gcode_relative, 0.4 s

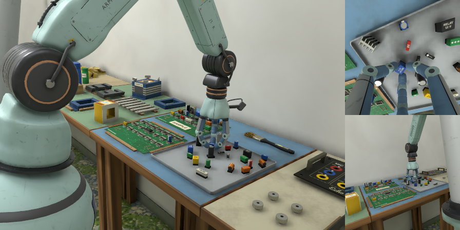R 448 62 30, 0 0 -100, -66 -75 0, 18, tips 0 -18 146, 14 8 147, -15 8 146. Base. Camera -108 -641 411, 48 82 -31, 87 -49 3

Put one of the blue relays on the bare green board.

G91 G1 X-0.7 Y1.3 Z33.2 A0.0 B0.0 C1.2 S3.3
